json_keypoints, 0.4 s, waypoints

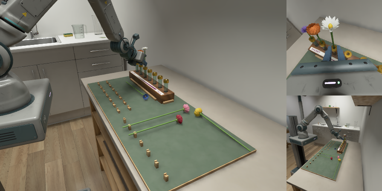R 640 301 963, 65 48 -59, 60 -80 0, 17. Base. Camera 312 -679 1273, 28 85 -44, 95 -33 -2
{"arm": {"points": [562.3, 243.1, 1033.4, 629.1, 315.6, 962.6, 651.2, 285.9, 962.7]}, "base": [0.0, 0.0, 0.000]}

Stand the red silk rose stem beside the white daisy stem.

{"arm": {"points": [545.9, 129.1, 1076.2, 584.2, 181.7, 973.6, 602.1, 149.4, 970.4]}}
